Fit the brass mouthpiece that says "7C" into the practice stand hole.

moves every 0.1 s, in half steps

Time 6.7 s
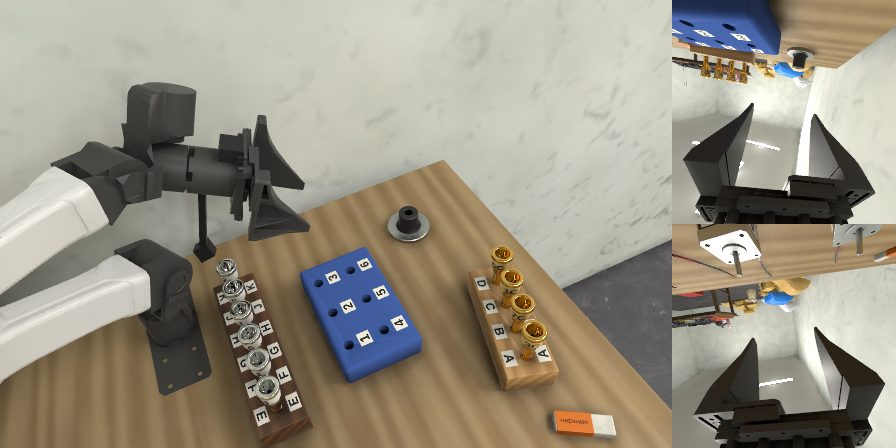C548 R556620236576543549445504583075 L476618371592536516486492599075

L500500500500500500485
L507490501498500506500
L520472499494500513500
L542456486491500522500
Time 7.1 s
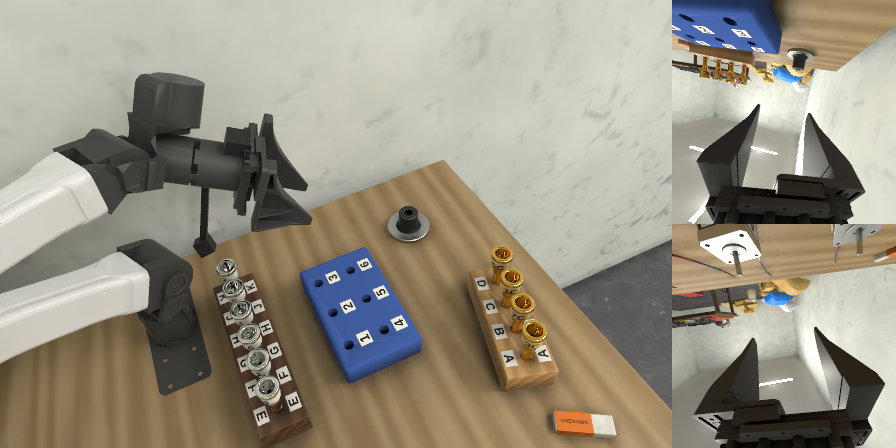C548 R556620236576543549445504583075 L479616371590541515486495599060

L566448468492500527500
L583456445492502530500
L590472428492502530500
L591486418493502529500
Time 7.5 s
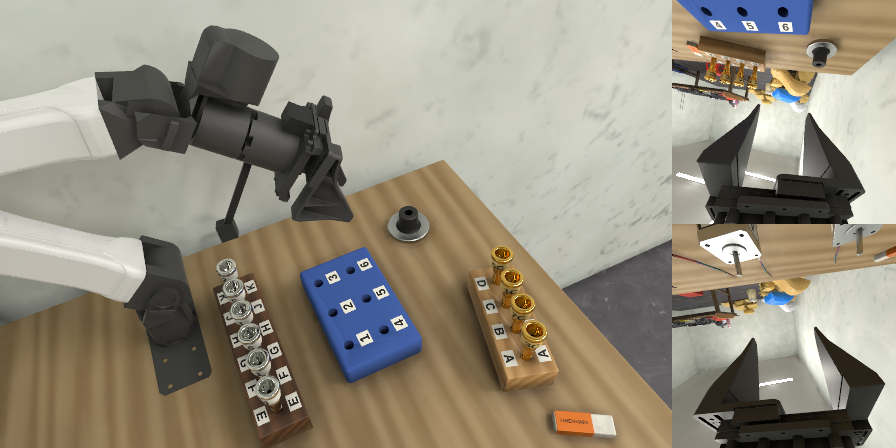C548 R556620236576543549445504583075 L495609361582556512487498599060

L588500415495502530500
L588506418496502529500
L592510423496502526500
L592516429496502526500
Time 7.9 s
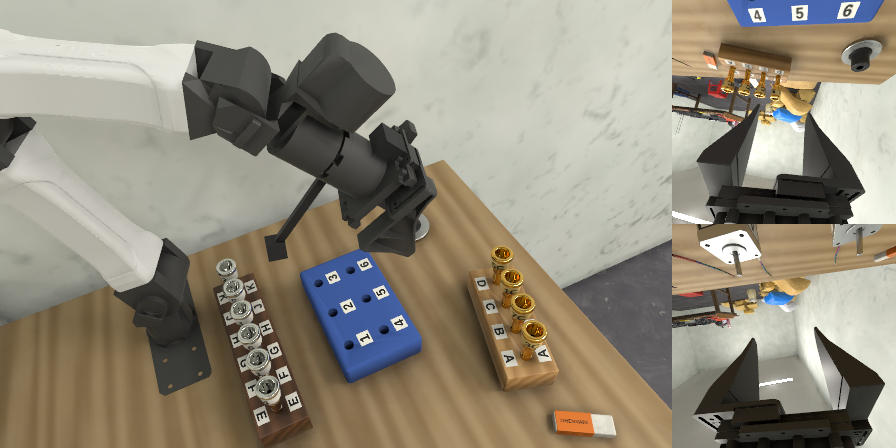C548 R556620236576543549445504583075 L512610346571569509489499599060

L589522432496502526500
L584524438497502524500
L573522447497502521500
L557518460498500517500
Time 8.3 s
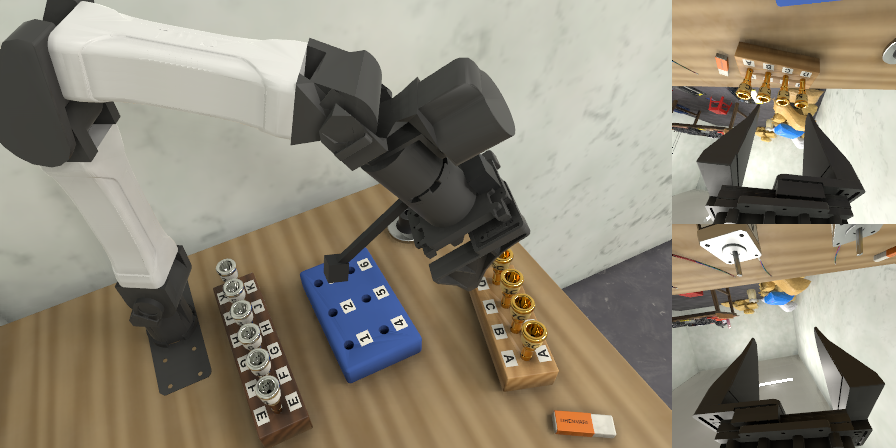C548 R556620236576543549445504583075 L527614336562579506490500600060

L541514469499500513500
L523510480
hold
hold
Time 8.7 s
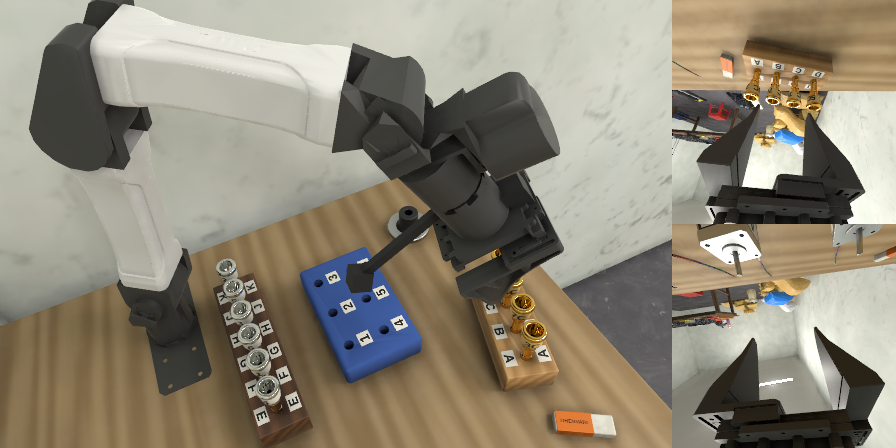C548 R556620236576543549445504583075 L531615332559581505491500600060

hold
L522508487499498499472
L539514473498496496500
L546520472498496496500
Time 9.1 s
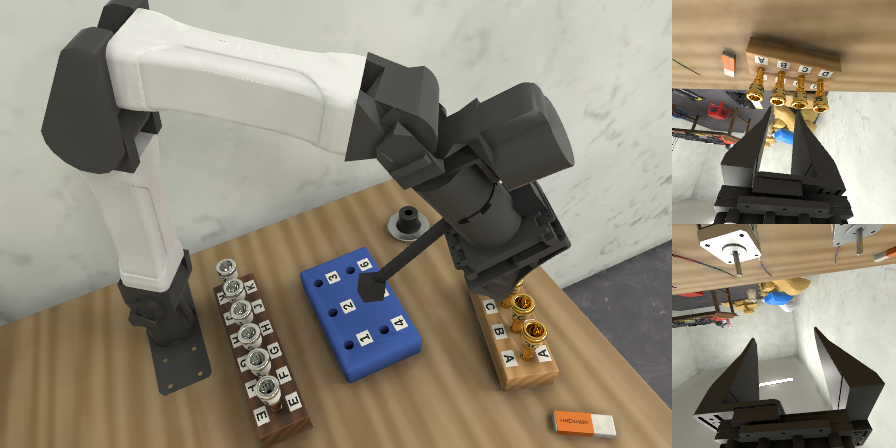C548 R556620236576543549445504583075 L535617330559580505490501599032

L540522479
L528526495500498500500
L517532507500500503500
L510524506
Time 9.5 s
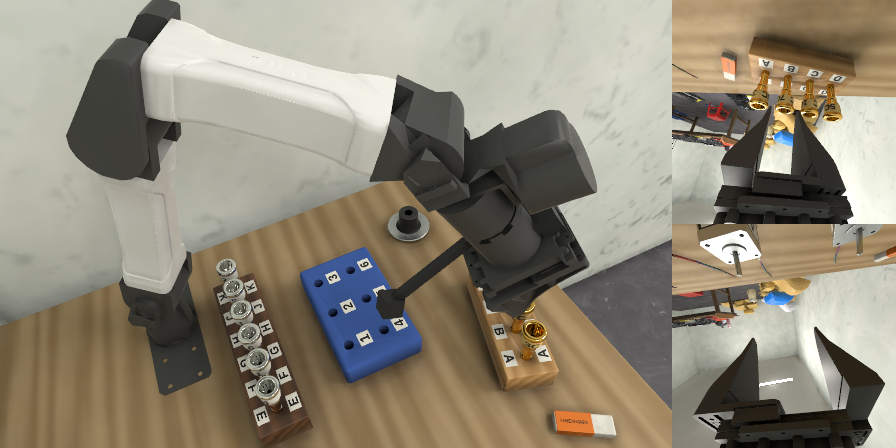C548 R556620236576543549445504583075 L538622329558581505490501599032

hold
hold
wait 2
L503520508500498503500
L508528509
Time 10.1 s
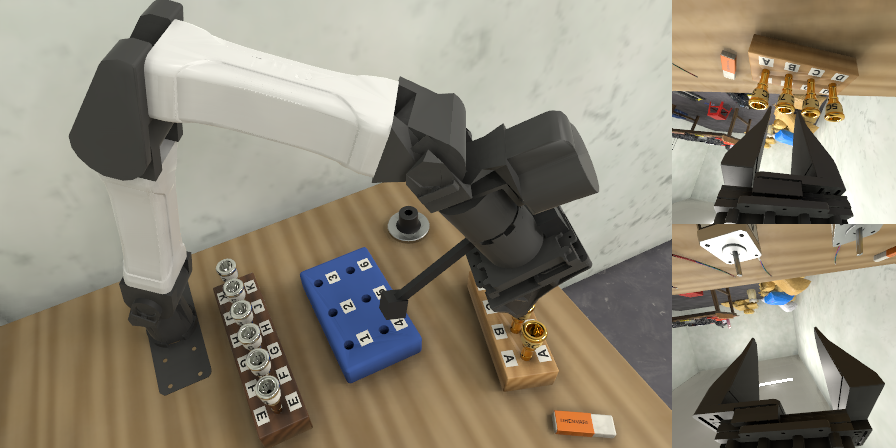C548 R556620236576543549445504583075 L539622329559581505489501599032

L510532509500498503500
L512532508
L510530506
L509528505
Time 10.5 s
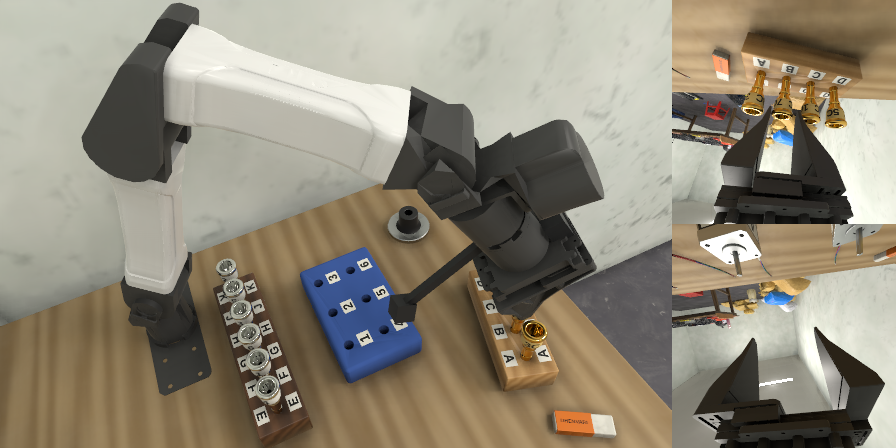C548 R556620236576543549445504583075 L541625330559581506488501599032

hold
hold
L500516503500500503500
L500516503500500503480
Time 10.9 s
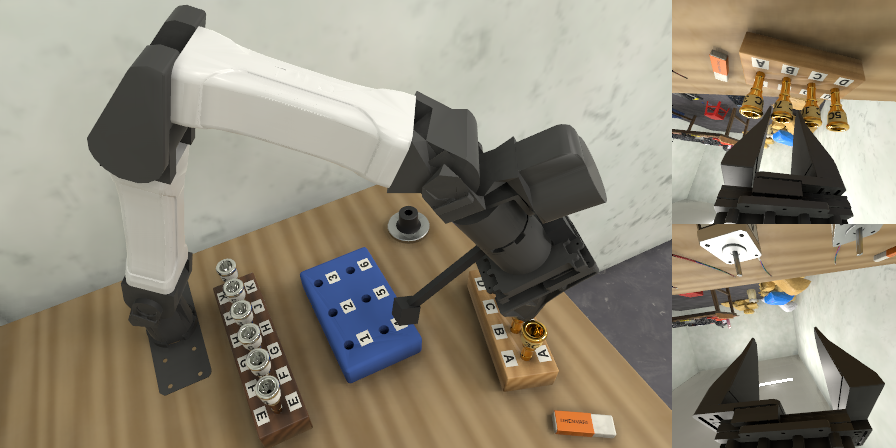C548 R556620236576543549445504583075 L542626330559580506488501599032

hold
hold
hold
hold
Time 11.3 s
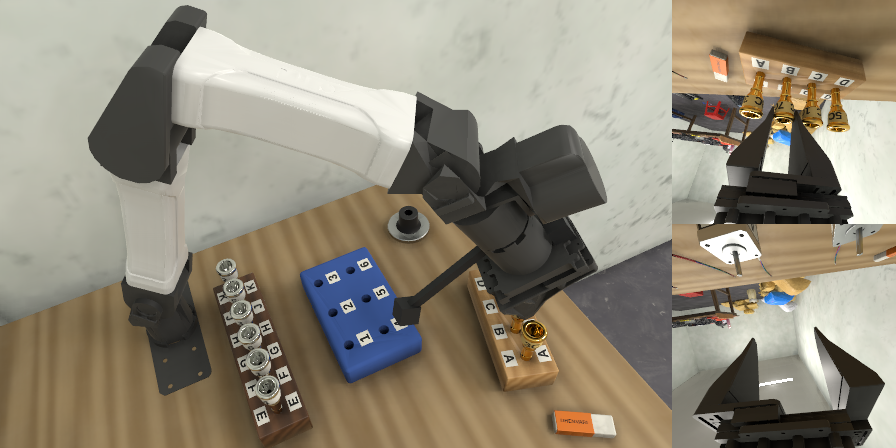C548 R556620236576543549445504583075 L542626330559580506488501599026

hold
hold
hold
hold
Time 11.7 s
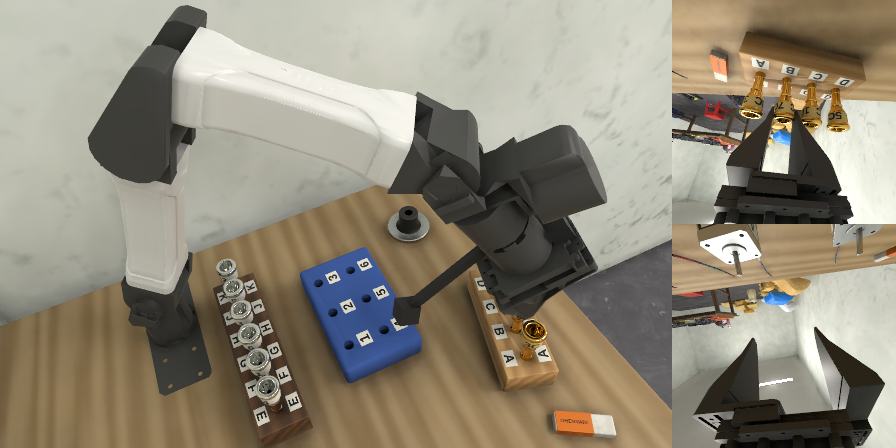C548 R556620236576543549445504583075 L542626330559580506488501599026

hold
L503478503499500499500
L509442502500500494500
L507422501498500493500
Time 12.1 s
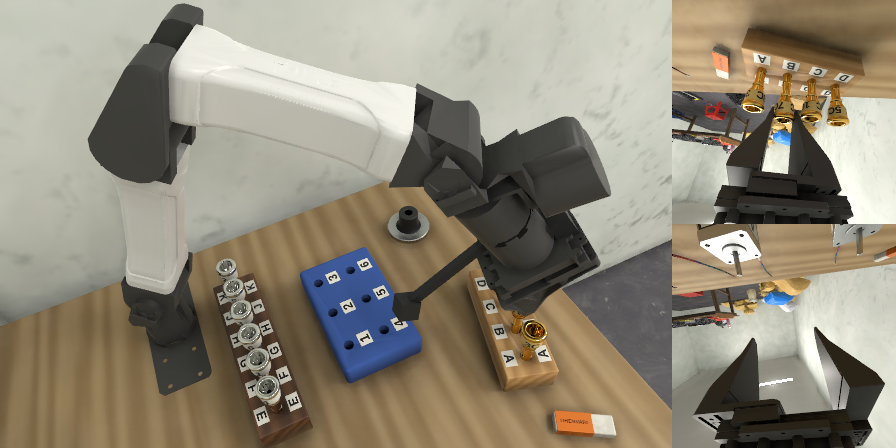C548 R556620236576543549445504583075 L542623330559581506488501599026

L507412501
L506404500500500494500
L506392502
L501382517500496494500
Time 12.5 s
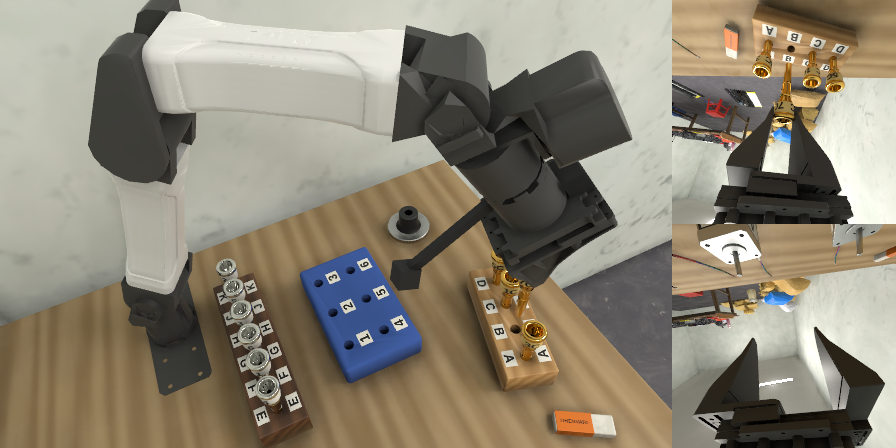C548 R556620236576543549445504583075 L542608331559580506488502599026

L486392533500494494500
L469436566501488496500
L452482594501484499500
L440500607501480499500
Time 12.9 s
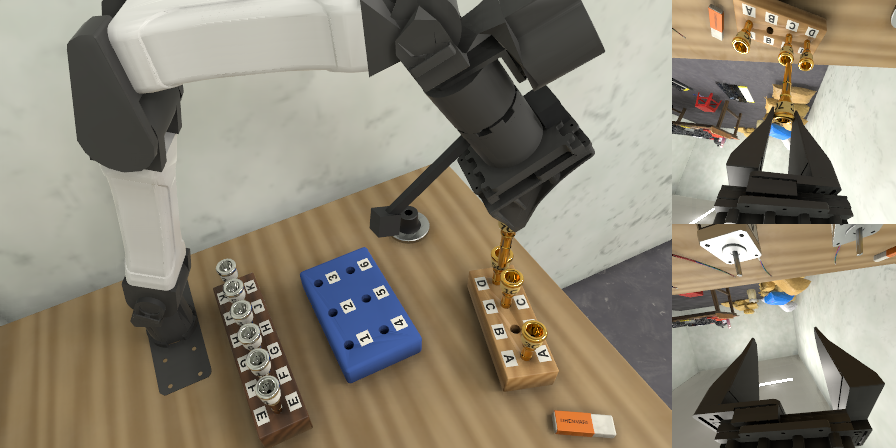C548 R556620236576543549445504583075 L536600343558581511480501598026

L439496606501482496500
L441496603502484494500
L445506601504486493500
L448526598502488494500
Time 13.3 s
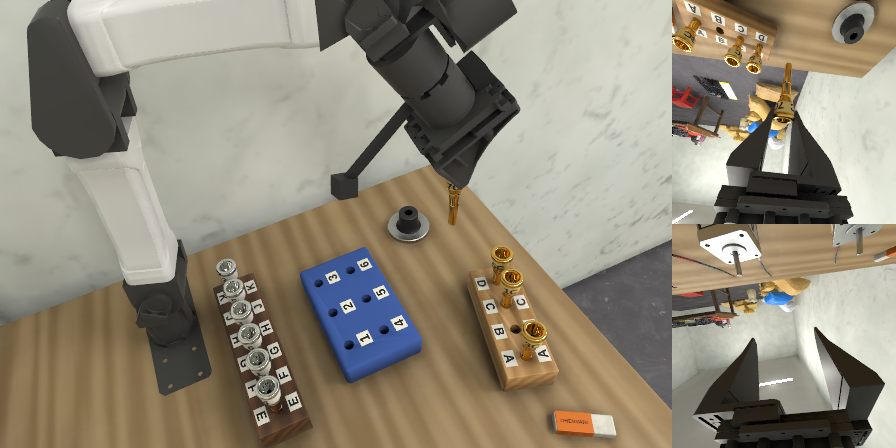C548 R556620236576543549445504583075 L525602363557580519469499595026

L451540595502490494500
L457542582502492494500
L463536572502494494500
L475524553502496494500
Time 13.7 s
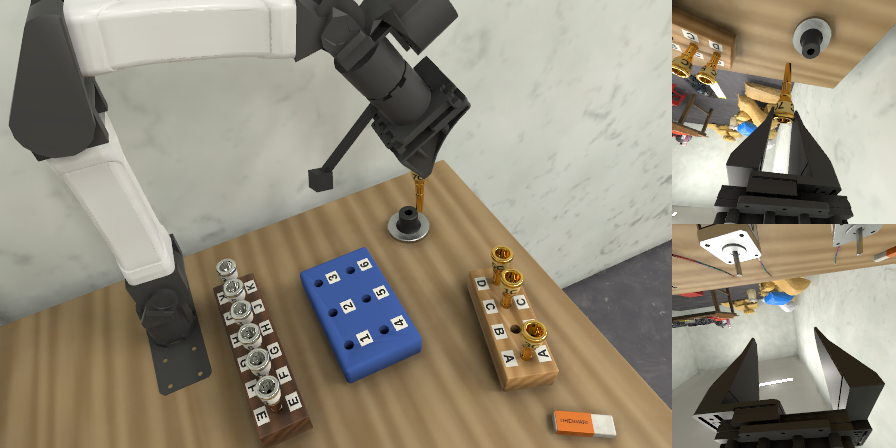C548 R556620236576543549445504583075 L517612377555580523464498593026

L484516539502496494500
L490510526
L494508519502498494500
L498506514502498494500
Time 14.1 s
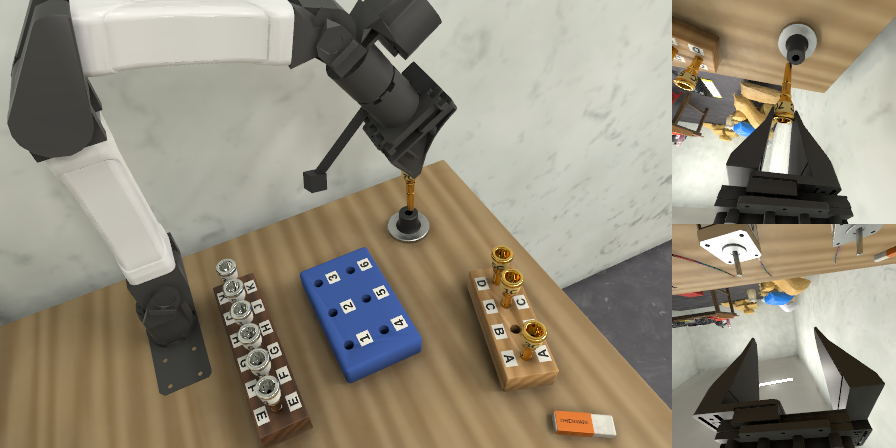C548 R556620236576543549445504583075 L514616382555580524462498593026

L501504511
L502500507
L503494505
L503490505501500496500
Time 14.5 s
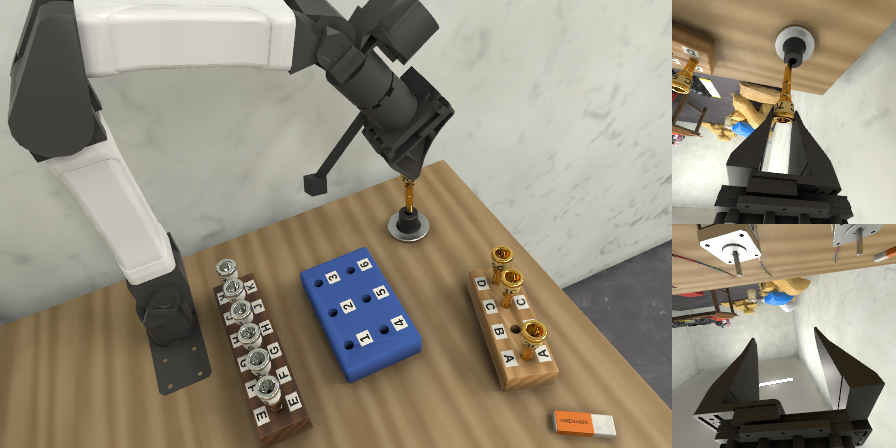C548 R556620236576543549445504583075 L514617382555580525462498592026

hold
L503490503
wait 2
L505492507
L502496510501498496500
L504498511
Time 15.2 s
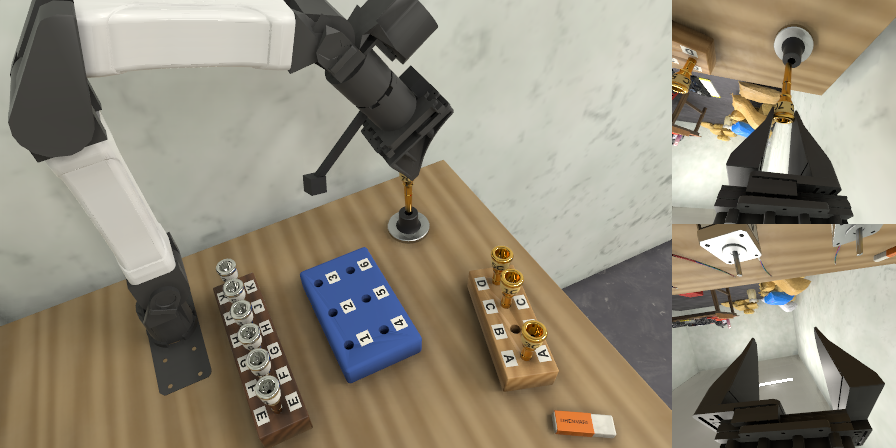C548 R556620236576543549445504583075 L514618383554580525461498592026

L503504508
L503508505
L502512504
L503512503500500500500
